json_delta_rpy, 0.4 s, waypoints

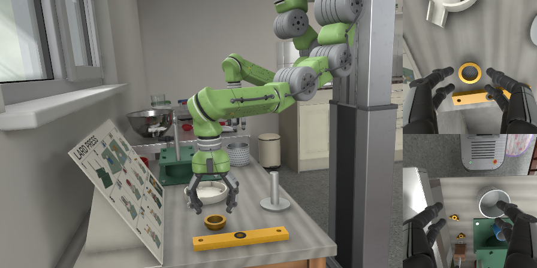R 353 -138 153, 0 0 -100, 0 100 0, 100, tips 18 -58 146, 18 58 147, -18 58 147, -18 -58 147. L 533 427 59, 0 0 -100, -98 18 0, 60, tips 18 38 147, 18 -38 147, -18 -38 147, -18 38 147. Base. Camera 610 1153 399, -8 -98 -21, -99 10 -7

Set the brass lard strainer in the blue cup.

{"right": {"position": {"x": 0.2, "y": 0.0, "z": -0.1}, "thumb": {"thumb_x": 0.0, "thumb_y": -0.2, "thumb_z": 0.0}, "index": {"index_x": 0.0, "index_y": 0.4, "index_z": -0.1}, "middle": {"middle_x": 0.0, "middle_y": 0.4, "middle_z": -0.1}, "ring": {"ring_x": 0.0, "ring_y": -0.4, "ring_z": 0.0}}, "left": {"position": {"x": 0.0, "y": 2.2, "z": -29.3}, "rotation": {"roll": 0.0, "pitch": 0.0, "yaw": 0.1}, "grip": 0.48, "thumb": {"thumb_x": 0.0, "thumb_y": -1.4, "thumb_z": 0.0}, "index": {"index_x": 0.0, "index_y": 1.3, "index_z": 0.0}, "middle": {"middle_x": 0.0, "middle_y": 1.4, "middle_z": 0.0}, "ring": {"ring_x": 0.0, "ring_y": -1.3, "ring_z": 0.0}}, "base": {"forward": -0.1, "left": 0.0, "turn_left": 0.0}}
